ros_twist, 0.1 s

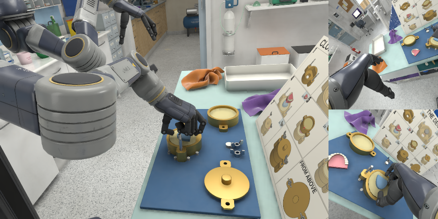R 509 -154 46, -1 0 -100, 93 -38 -1, 33, tips 16 14 108, 15 81 110, 6 43 74, -10 40 66, -21 39 60. L 460 181 262, 0 0 -100, -98 17 0, 96, tips 15 12 123, 21 -106 124, 4 -106 125, -13 -107 122, -28 -104 102. Base. Camera 365 -688 433, 16 87 -47, 97 -24 -11

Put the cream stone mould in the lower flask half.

right_twist: {linear: {x: 0.001, y: -0.001, z: 0.126}, angular: {x: 0.00, y: 0.00, z: 0.00}}
right_gripper: {position: 0.033}
right_thumb: {thumb_x: 0.000, thumb_y: 0.000, thumb_z: 0.000}
right_index: {index_x: 0.008, index_y: -0.016, index_z: -0.008}
right_middle: {middle_x: 0.000, middle_y: 0.000, middle_z: 0.000}
right_ring: {ring_x: 0.000, ring_y: 0.000, ring_z: 0.000}
right_little: {little_x: 0.000, little_y: 0.000, little_z: 0.000}
left_twist: {linear: {x: 0.000, y: 0.000, z: 0.000}, angular: {x: 0.00, y: 0.00, z: 0.00}}
left_gripper: {position: 0.096}
left_thumb: {thumb_x: 0.000, thumb_y: 0.000, thumb_z: 0.000}
left_index: {index_x: 0.000, index_y: 0.000, index_z: 0.000}
left_middle: {middle_x: 0.000, middle_y: 0.000, middle_z: 0.000}
left_ring: {ring_x: 0.000, ring_y: 0.000, ring_z: 0.000}
left_little: {little_x: 0.000, little_y: 0.000, little_z: 0.000}
cmd_vel: {linear: {x: 0.000, y: 0.000}, angular: {z: 0.00}}
